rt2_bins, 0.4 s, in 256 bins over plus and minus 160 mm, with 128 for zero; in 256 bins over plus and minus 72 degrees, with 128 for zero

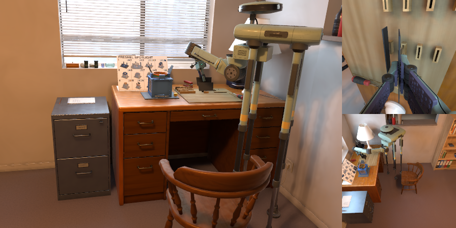R 575 -395 106, -39 14 -91, 60 -71 -37, 1. Base. Camera -252 1900 576, 41 -86 -31, -89 -45 5

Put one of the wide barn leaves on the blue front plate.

0 158 144 167 119 118 89 255 128 128 128
